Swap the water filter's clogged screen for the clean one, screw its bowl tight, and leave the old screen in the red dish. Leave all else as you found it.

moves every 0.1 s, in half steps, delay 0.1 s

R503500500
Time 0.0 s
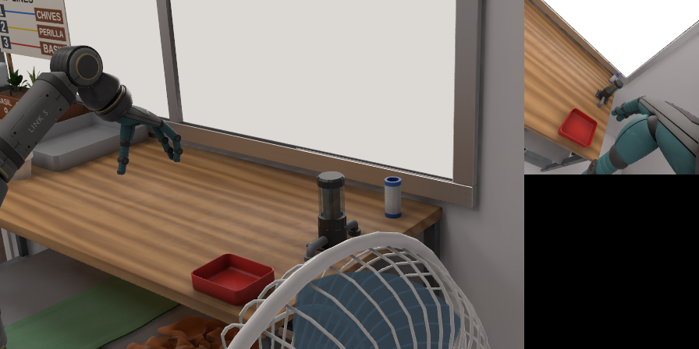C521 R442620571500600500582500558081t513490603i518589604m503589605e383621507

B503499502
B512496507
R503500500 B526491514
B539487521
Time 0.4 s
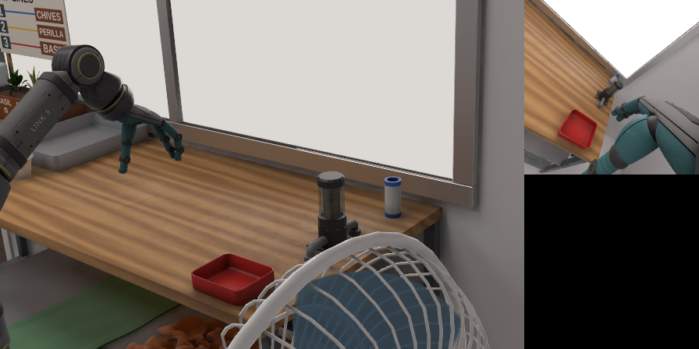C521 R444620573500600500581500559081t513490603i518589604m503589605e384621507

B550484527
B557481532
B563480536
B566479537
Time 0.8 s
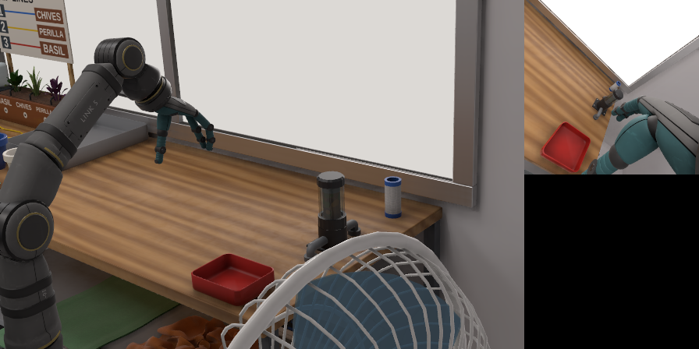C521 R458620585500600500576500565081t513490603i518589604m503589605e402621514

B566479537
B562480535
B555482531
B546485525
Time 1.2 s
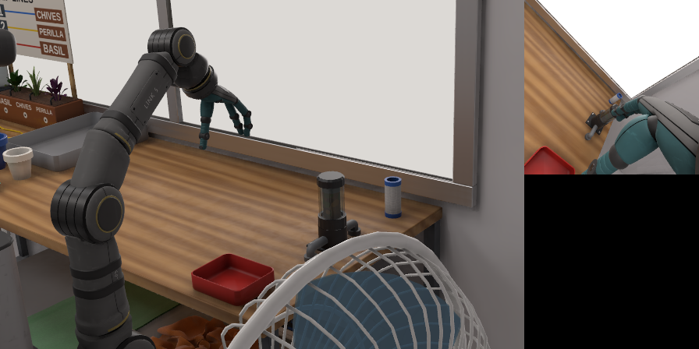C521 R475620601500600500570500572081t513490603i518589604m503589605e425621525

B535489519
B522493512
hold
hold
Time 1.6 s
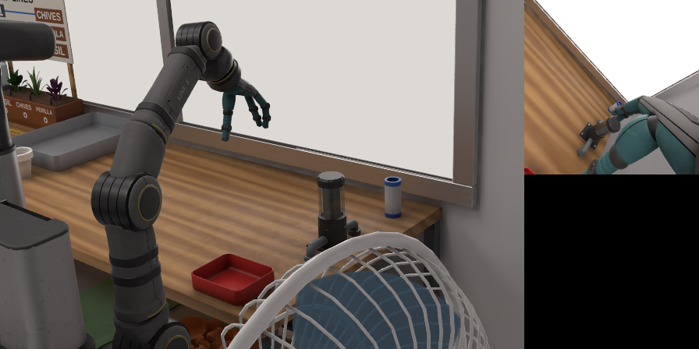C521 R482620610500600500566500575081t513490603i518589604m503589605e439621533

hold
hold
hold
hold
hold
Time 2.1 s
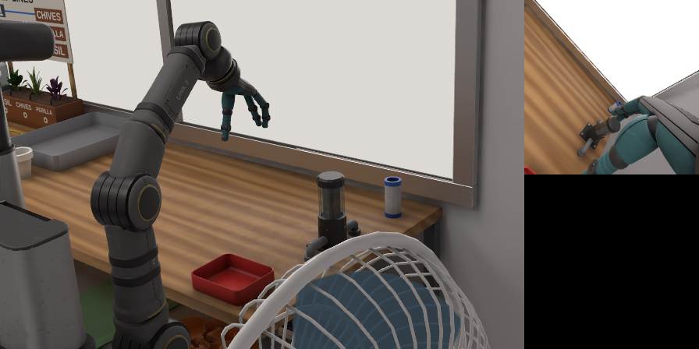C521 R482620610500600500566500575081t513490603i518589604m503589605e439621533

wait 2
Re495490493
hold
Re489478485
R503502500e487476484
Re487470481
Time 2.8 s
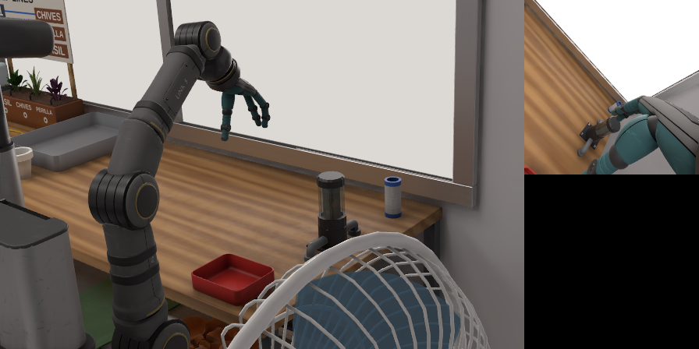C521 R482620610500600500566500575081t513490603i518589604m503589605e438620532

Re487468481
Re487466481
Re487462481
Re485460480
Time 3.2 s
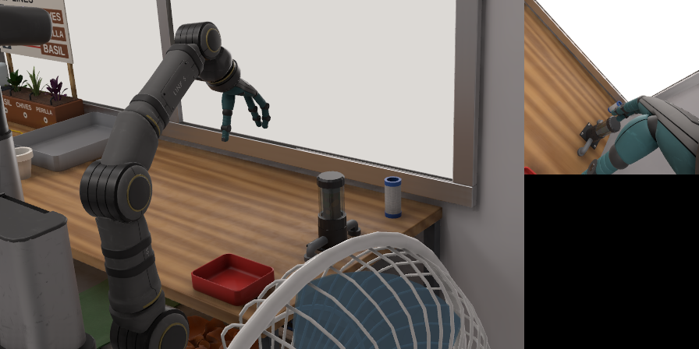C521 R482620610500600500566500575081t513490603i518589604m503589605e436615529

Re485456480
Re485454480
Re485450480
Re485448480
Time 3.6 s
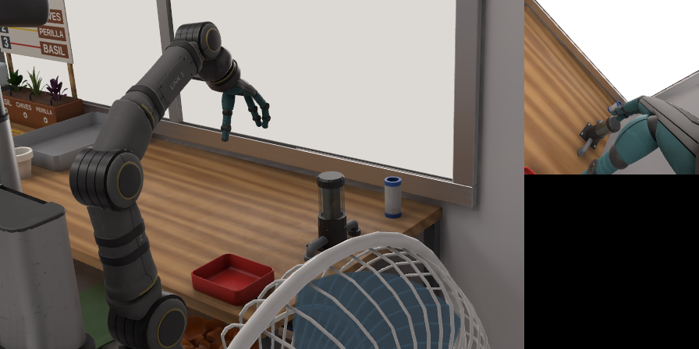C521 R482620610500600500566500575081t513490603i518589604m503589605e434609526

Re487446481
Re489446483
Re490446484
Re489446485
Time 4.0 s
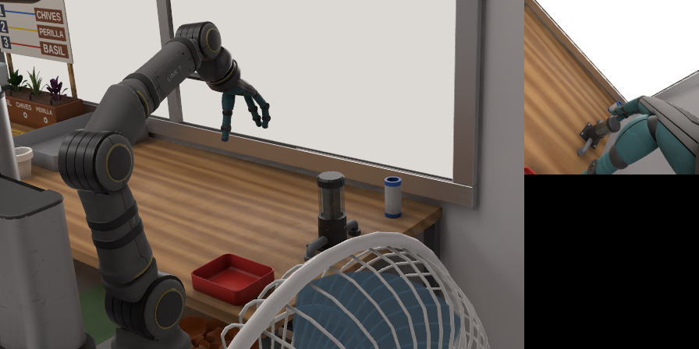C521 R482620610500600500566500575081t513490603i518589604m503589605e432600523

Re490446487
Re491446489
Re492446491
Re492446491
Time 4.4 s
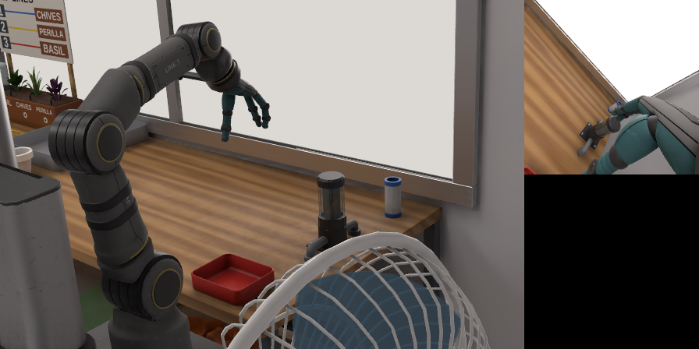C521 R482620610500600500566500575081t513490603i518589604m503589605e430592521

R502500501e494446492
Re495446493
Re497446495
Re497446495
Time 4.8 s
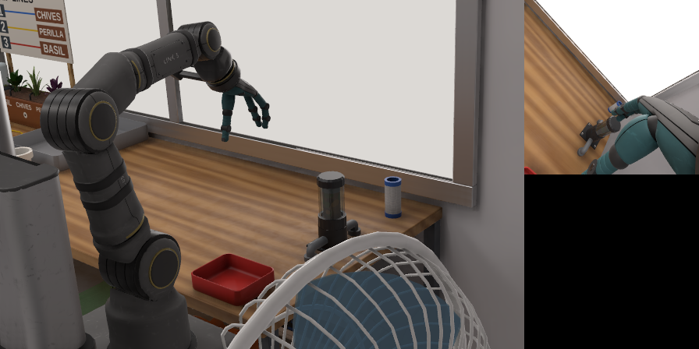C521 R482620610500600500566500575081t513490603i518589604m503589605e429584520

Re497444497
Re498442499
Re498442499
Re499442502
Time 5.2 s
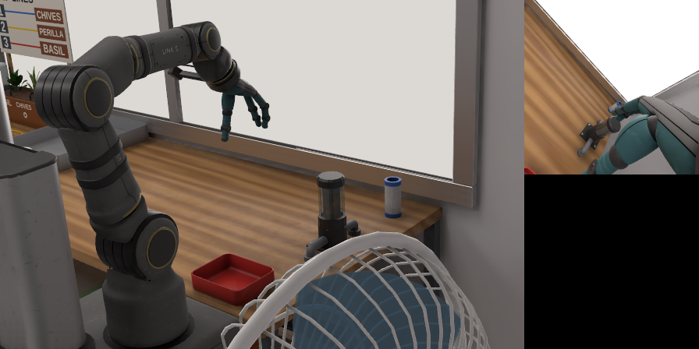C521 R482620610500600500566500575081t513490603i518589604m503589605e429575520

Re500442503
R503498500e502442504
Re502442504
Re502448507
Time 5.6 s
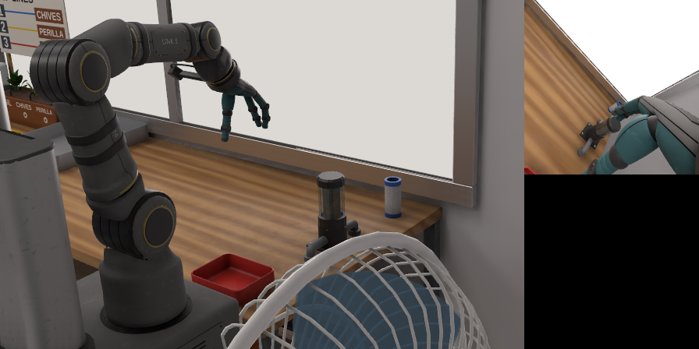C521 R482620610500600500566500575081t513490603i518589604m503589605e429566520

Re502454507
Re502462507
Re502468504
Re502472504
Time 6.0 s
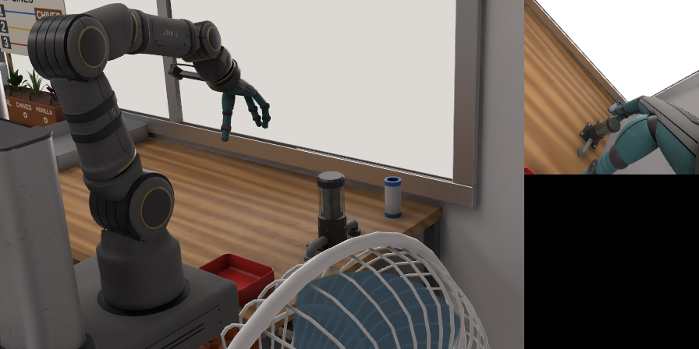C521 R482620610500600500566500575081t513490603i518589604m503589605e429558521

hold
Re502480504
hold
hold
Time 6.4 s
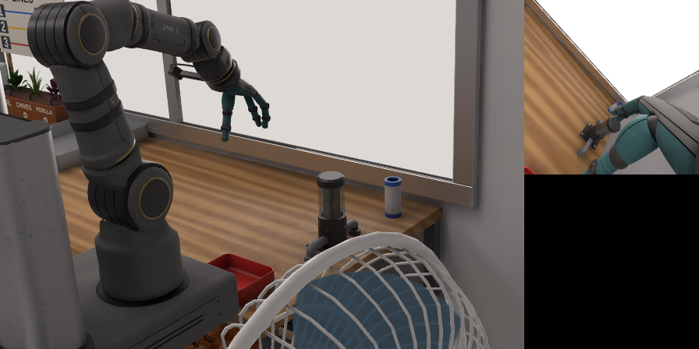C521 R482620610500600500566500575081t513490603i518589604m503589605e430555522

hold
hold
R512502505499520502500
R521508510497542503500
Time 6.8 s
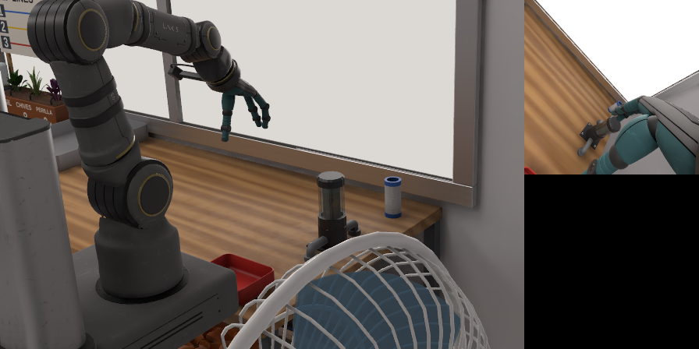C521 R482620610500600500566500575081t513490603i518589604m503589605e430553522

R536516517495574506500
R547524521494598510500
R558528525495616512500
R563530527497624513500
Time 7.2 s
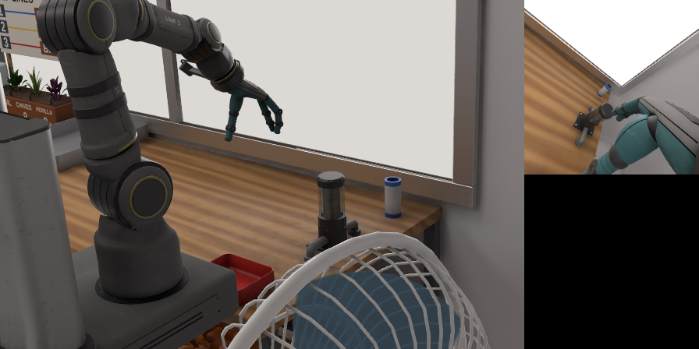C521 R487623612496600497589505545081t513490603i518589604m503589605e431552530

R563528527500628513500
R563528527501628511500
R563530524504630511500
R562532523504630511500
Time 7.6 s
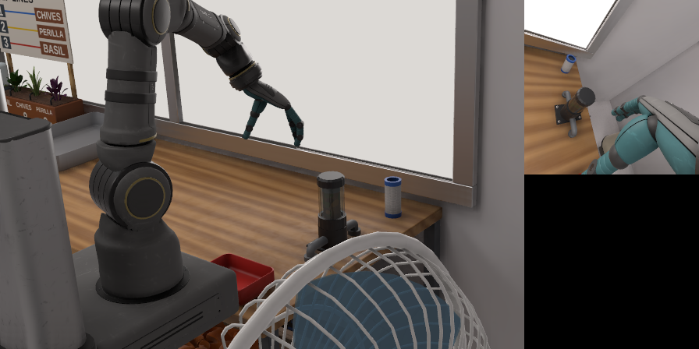C521 R496627616487599503597513479081t513490603i518589604m503589605e449553545

R562534523507630511500
R560532522508628509500
R559532523510628506500
R557532522512628505500
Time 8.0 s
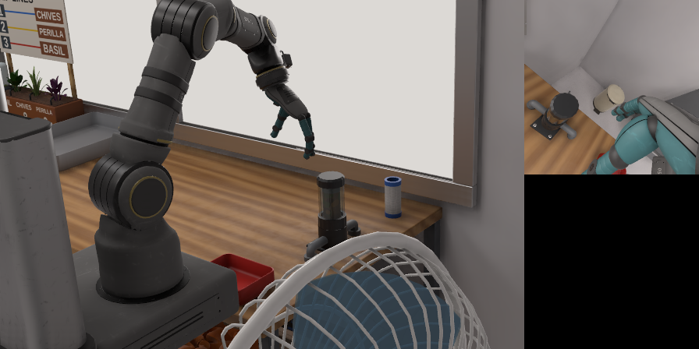C521 R505632620488598515560520422081t513490603i518589604m503589605e465561559

R556532523513628503500
R554532522514626502500
R547526521513610500500
R538522516510592498500
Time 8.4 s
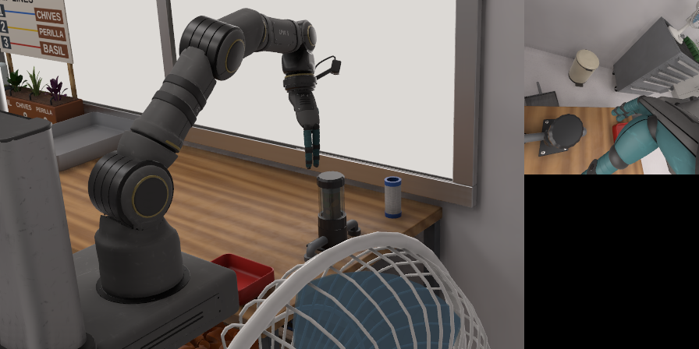C521 R515637624501596526497526404081t513490603i518589604m503589605e474572568

R532518514507576498500e515536526
R528518510507568498500e491528539
R527518512507562498500e468528554
R525514513507556495500e454534561
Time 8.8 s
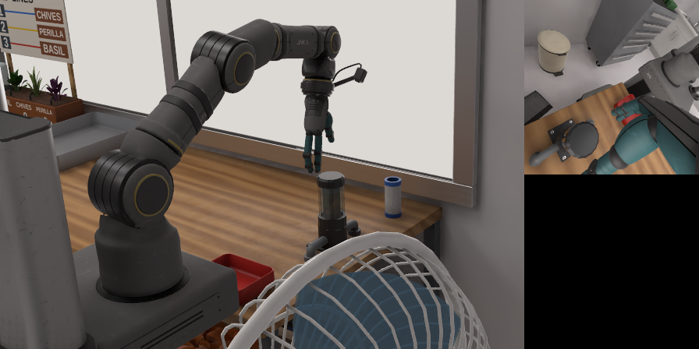C521 R520641626513595527457530415081t513490603i518589604m503589605e478579573

R518504513507540495500e463526547
Re477516528
hold
hold
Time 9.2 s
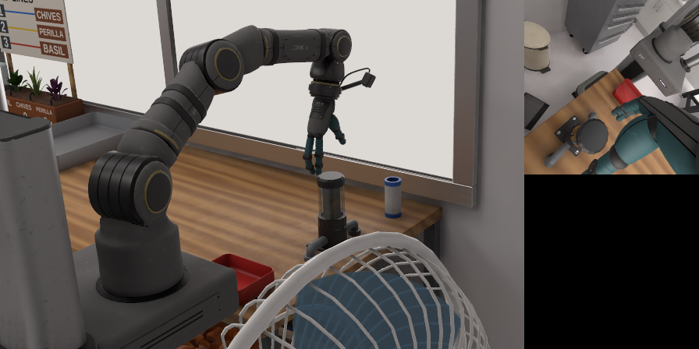C521 R523642628521594526440533427081t513490603i518589604m503589605e472584581

hold
hold
R500516497500508500500t500505501i500495501m500495500e490508512
R500534497500516500500e482516521
R498554499500518500500i500495501m500495500e480524527
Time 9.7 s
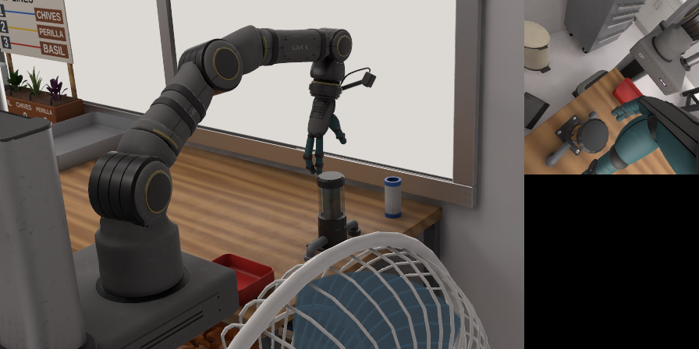C521 R523642628521594526440534428081t513491604i518588605m503589605e471584582

R500564500500514500500t500505500i500495500m500495500e485526524
R501564498500508500500t500502500i500499500m500499500
R501558498t500510501i500494501m500497500
R501540498t500502500i500499500
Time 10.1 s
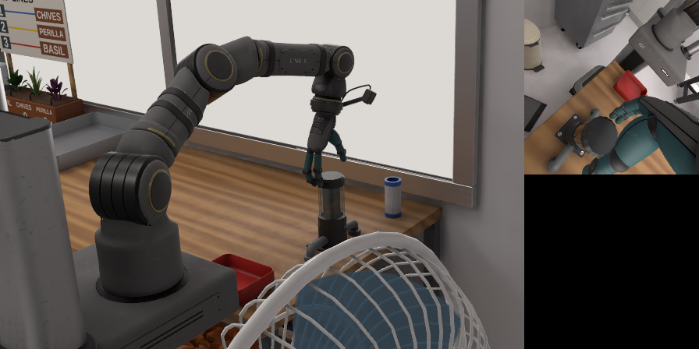C521 R523651628523594524434533433072t513497604i518581606m504582605e469588586

Rt500507501i500496500m500497500
Rt500514500i500492500m500495500
Rt500497500i500501500m500499500
hold
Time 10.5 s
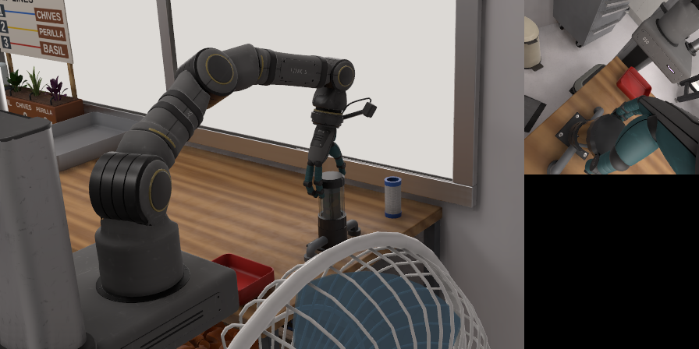C521 R523656628523594524434533433064t513503605i518578606m504580605e469589587

Rt500491499i500505499
Rt500496499
hold
R501498498
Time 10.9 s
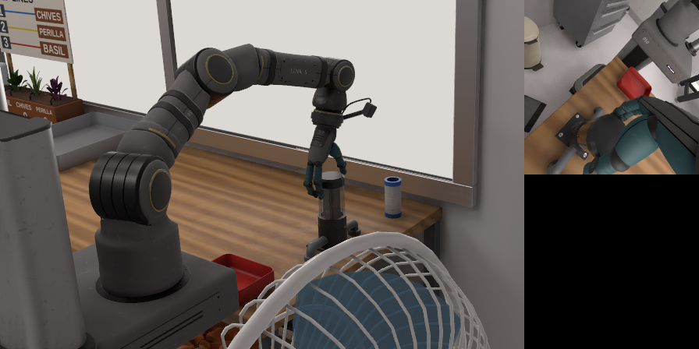C521 R523656628523594524434533433068t513499605i518579605m504579605e469589587

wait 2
Rt500506500i500493500m500494500
R501498498500498500500t500512500i500487500m500489500
Rt500512500i500488500m500488500
R501500498500496500500i500495500m500498500
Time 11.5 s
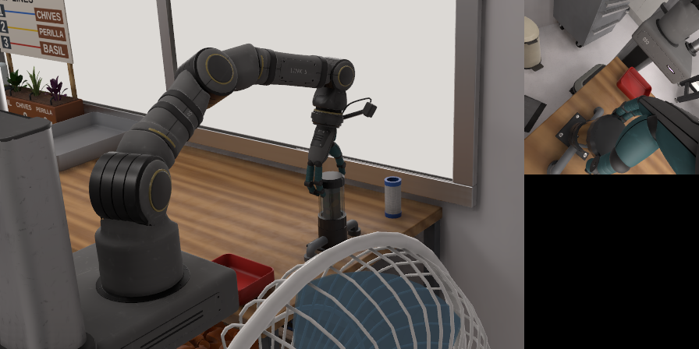C521 R523656628523594524434533433055t513505604i518573605m504573605e469589586

Rt501519499i500488500m500496499
R501500498500494500500t502532494i499479498m500491498
R501498498500484500500t502535492i499476497m500489498
R501498498500466500500t502536490i499473495m500486497
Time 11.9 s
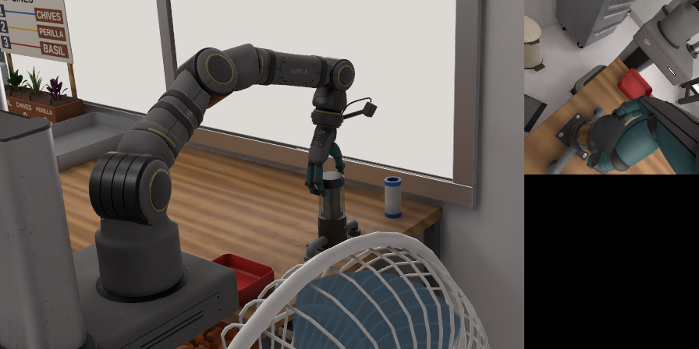C521 R523656628523594524435533432051t513508605i518572605m503572605e469589587

R503498497501430498500
R505498497501392498500
R508498496501362498500t496532492i501475496m502488498
R508498496501348498500t493529494i501478497m503490499
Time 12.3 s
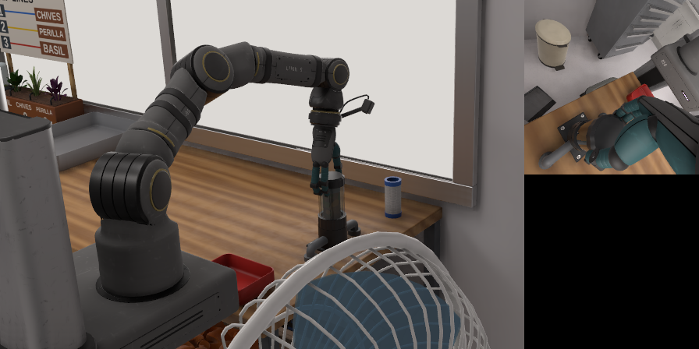C521 R523656628515594530457533416049t518509605i516572605m501570605e467588587

R508498499501344498500t493525495i501481498m502491499
R507498501501344498500t497522496i500483498m501492499
R506498502501344498500t499520497i500485499m501492499
R506498502501344498500
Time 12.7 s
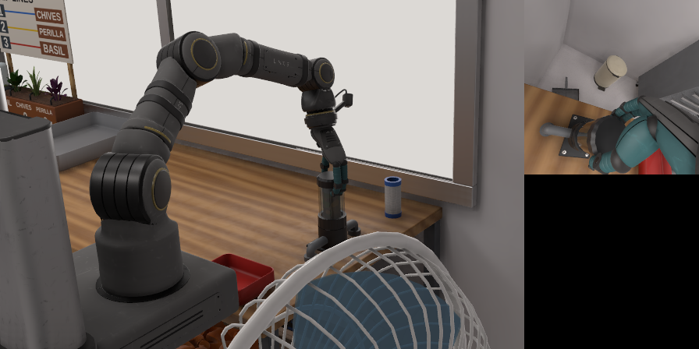C521 R523656628488594531531533411051t511508605i518571605m503571605e462581585

R505498504502344501500t501521497
R503498505502344501500t501525496i499484498
R502498504502344501500t502528495i498482497m500491498
R502498504502344501500t502529494i498481497m500490498
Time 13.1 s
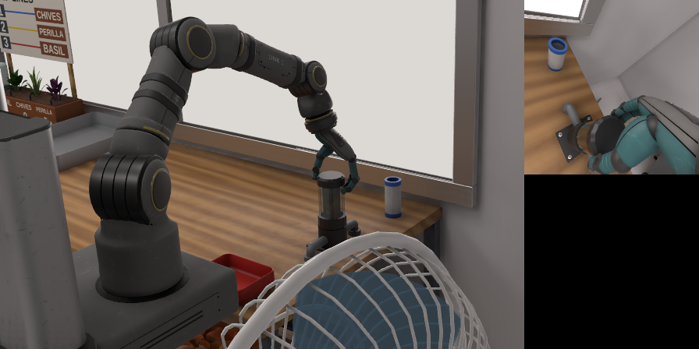C521 R523656628468594509590533473051t511507604i519571606m504571605e461573579

R499498504502344501500
R499498504500344503500
R499498504500346503500t501528495m500491499
R497498503500346503500
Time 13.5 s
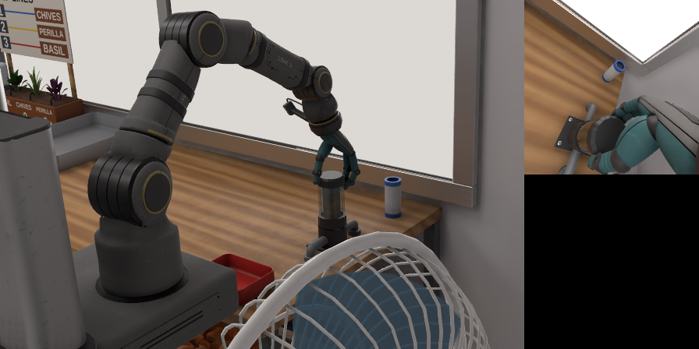C521 R523656628473594482580533549050t512508604i518571605m503571605e467569571

R497498503500346503500t501526496i499483498m501492499
R497498500500346503500t501525496
R497498500499344504500i499484498
R496498499499344504500t500525496
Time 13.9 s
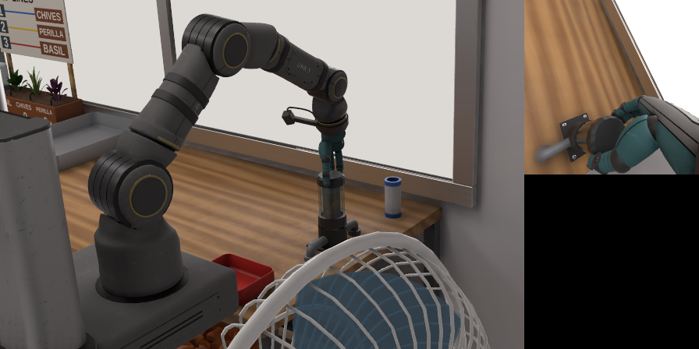C521 R523656628496594467518533592051t513507604i518571605m504571605e476570564

R497498497499344504500
R497498497499346504500
R498498496499346502500
R498498496499346502500
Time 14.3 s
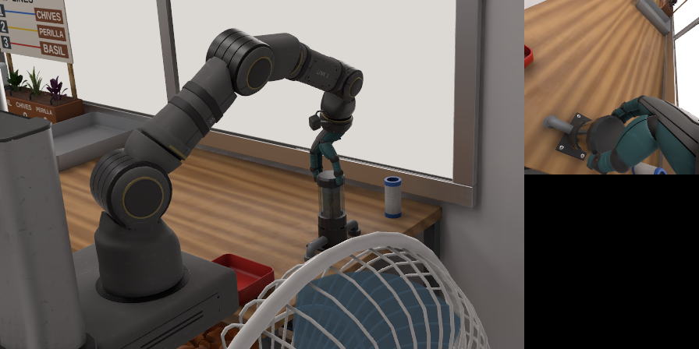C521 R523656628521594474443533575051t513507604i518571605m504571605e485577562

R500498494497344500500
R500498494497344500500t499526496i499482498
R501498493497344500500
R502498494498346499500
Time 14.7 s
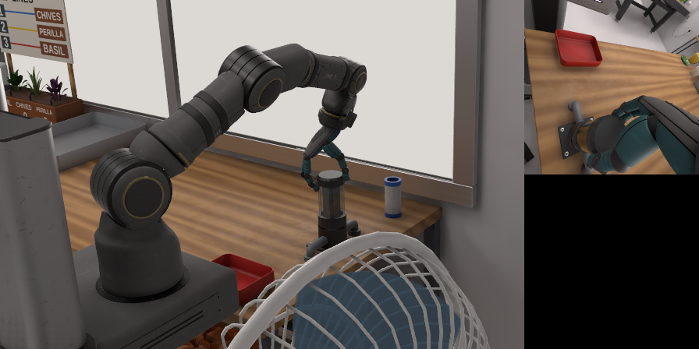C521 R523656628533594494407533518051t514508605i518571605m504571605e489585566

R502498494498346499500
R504498495498352499500
R503498497498390499500t499527494i499480497m500490498
hold
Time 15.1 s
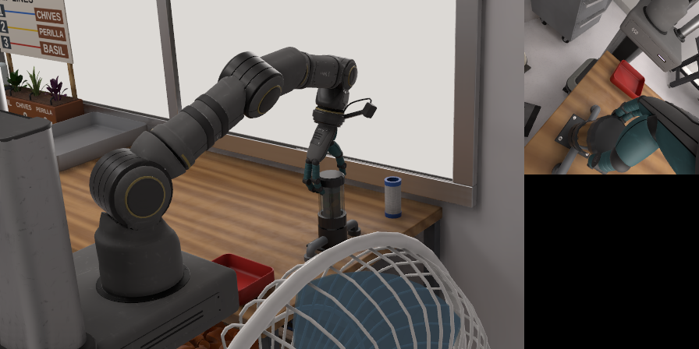C521 R523655627524594523430533437051t513508605i518571605m504571605e488589570

Rt500528494
R500498500
Rt500527495
Rt499526496i500482498m501491499
Rt499513499i500491500m501495500
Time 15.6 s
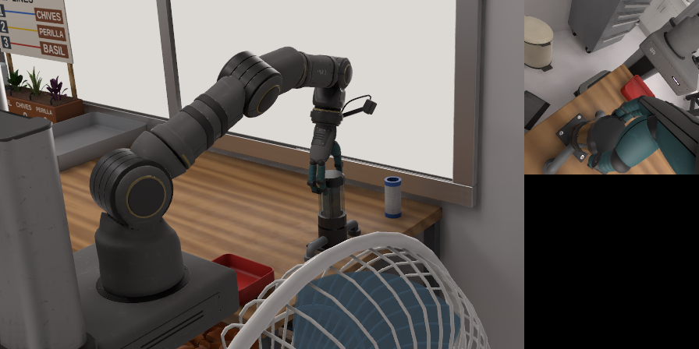C521 R523656627520595526443532425050t513508604i518571605m503571605e488589571

Rt500501500i499500500m500499500
R500498500501502498500t500499500i499501500m500501500
Rt500499500i499501500m500501500
R500498500501504498500t500499500i500502500m500502500
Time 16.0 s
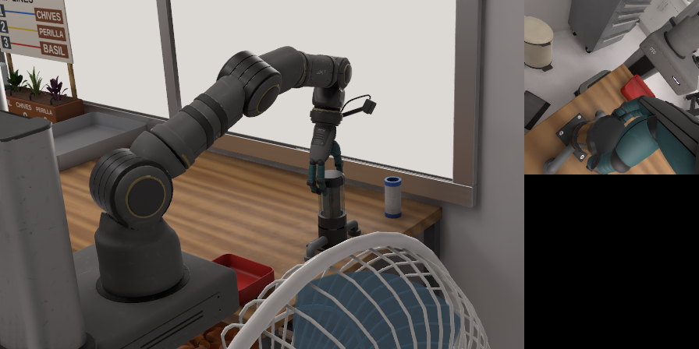C521 R523655627520594526443533425054t513506605i518573605m503572605e488588571

R500500500500504500500t500498500i500502500m500503500
R500500500500530500500t500491500i500508500m500509500
R499500502500574500500i500508500m500507500
R497500503500616500500t500495500i500505500m500504500
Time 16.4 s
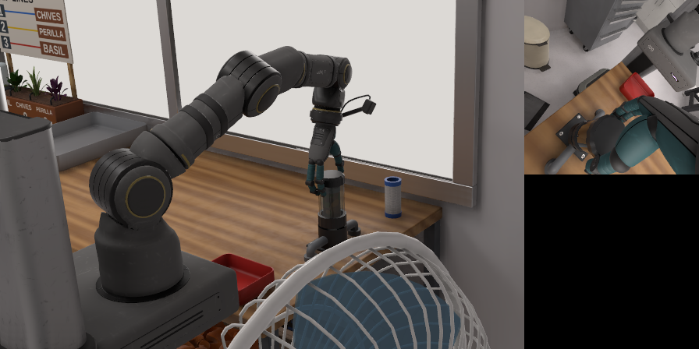C521 R523655628522594524437533429066t513500605i518579606m503578605e488588571

R499498504500644500500i500499500
R499498504502654501500t500501500i500498500
R500498506502658501500t500501500
R500498506502658501500
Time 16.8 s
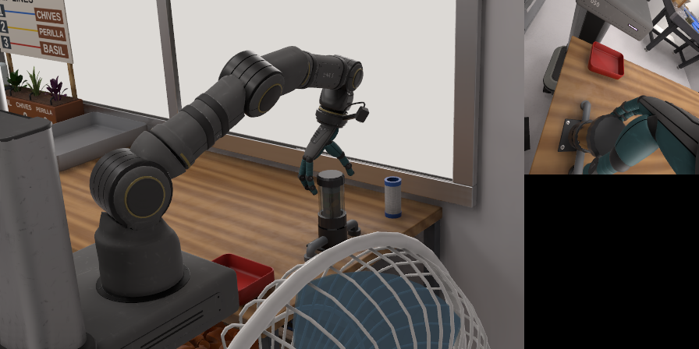C521 R523655628534594503406534490070t513498605i518580606m503580605e489588569

R503500505500658500500
R503498505500658500500
R505498504500658500500
R506498502502658501500
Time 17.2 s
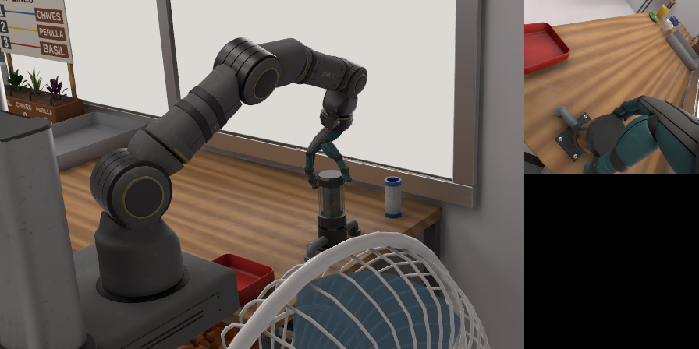C521 R523655628525594477431534564069t513498605i518580605m503580605e487582565

R507498501503658500500
R507500501503658500500
R508498499501658498500
R507498498500658500500
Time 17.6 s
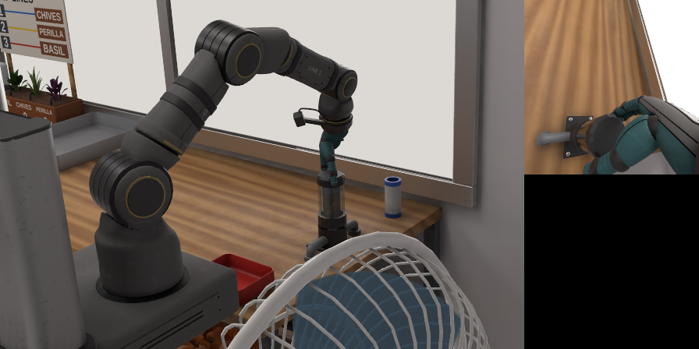C521 R523656628499594466503534594069t513498605i518580605m503580605e481573563

R507498498500658500500
R505498497501658498500
R504498495501658498500
R505498494501658498500
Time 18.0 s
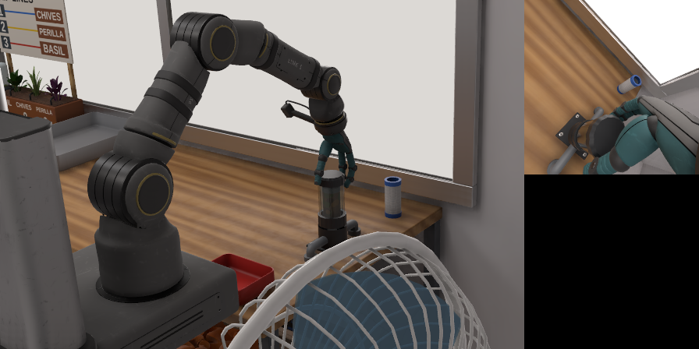C521 R523656628473594478572534560069t513498605i518580605m503580605e471569567

R504498493500658497500
R502498494498658499500
R500498494498658499500
R497498495498658499500
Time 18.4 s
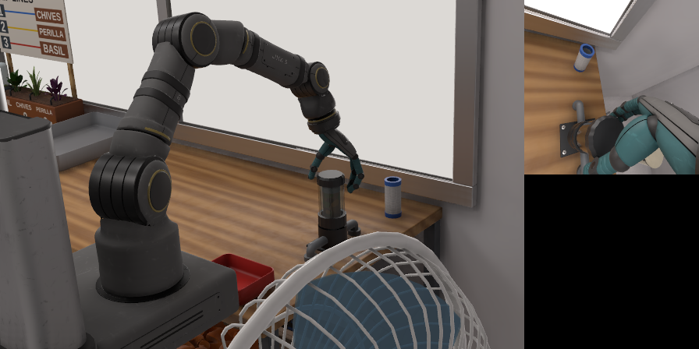C521 R523655628466594506593534485069t513498605i518580605m503580605e463570575

R497500495498658499500
R495500493498658499500
R495500496498658499500
R494500498498658499500
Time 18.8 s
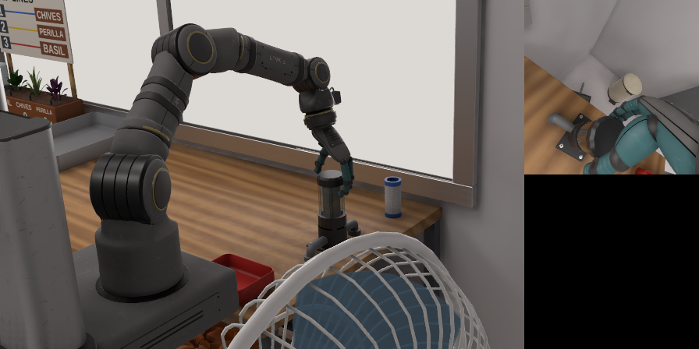C521 R523655628482594529550534420069t513498605i518580605m503580605e461577582

R494500498499658502500
R493500499500658500500
R493500499499658502500
R494500500499632502500
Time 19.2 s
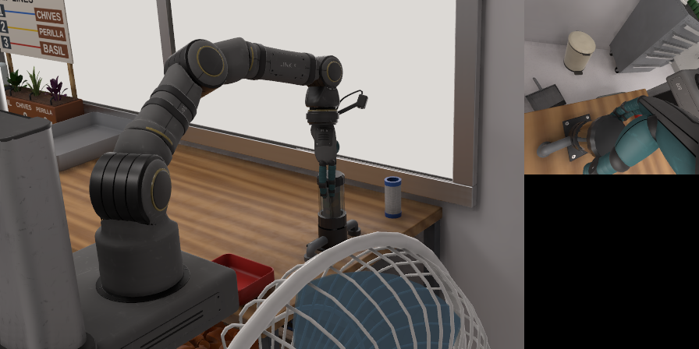C521 R523655628510594532473534410069t513498605i518580605m503580605e465585586

R497500500499588502500
hold
hold
hold
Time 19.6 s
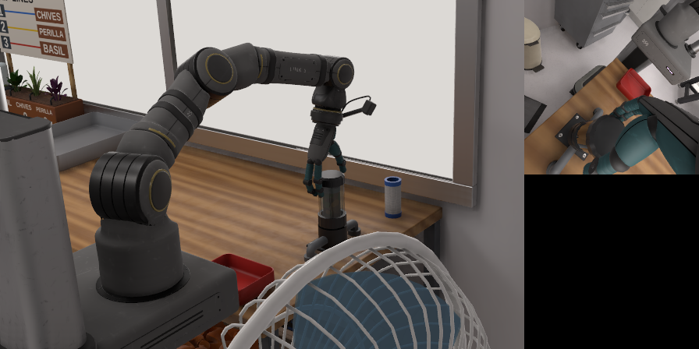C521 R523655628523594523434533433069t513498605i518580605m503580605e469589586

hold
Rt500502500i500498500m500497500
R501500498503496500500t500508500i500492500m500492500
Rt500511500i500489500m500488500
R501500498500496500500t500511500i500490500m500489500
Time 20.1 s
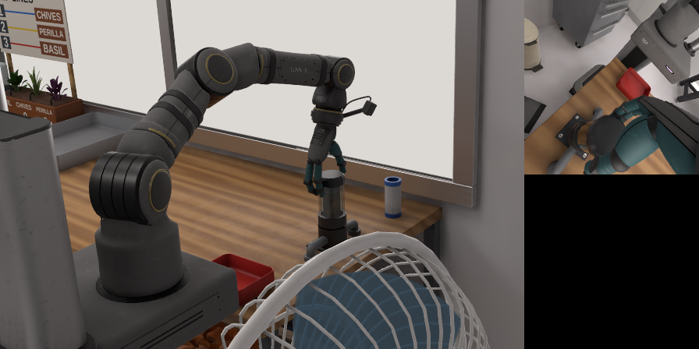C521 R523655628524594523433533433064t513501605i518577606m503577605e469589586

R500500500500496500500t500501500i500499500m500501500
R502500501500488500500t501514499i499491500m500498499
R503498500500450500500t501529495i499482498m500493498
R505498497500404500500t502534493i499477497m500489498
